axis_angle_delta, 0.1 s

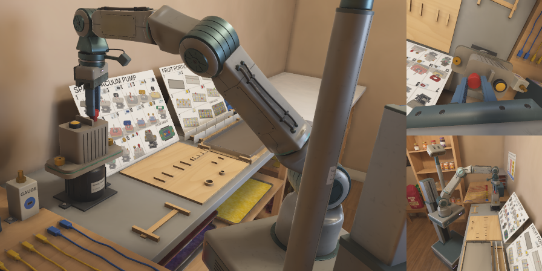R 493 413 249, 0 0 -100, -85 52 0, 26. Base. Camera -482 594 563, 82 -44 -35, -44 -89 9

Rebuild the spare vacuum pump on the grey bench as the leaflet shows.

position: 0.0 -0.1 0.0; gripper: 3.6
base: 0.0 0.0 0.0
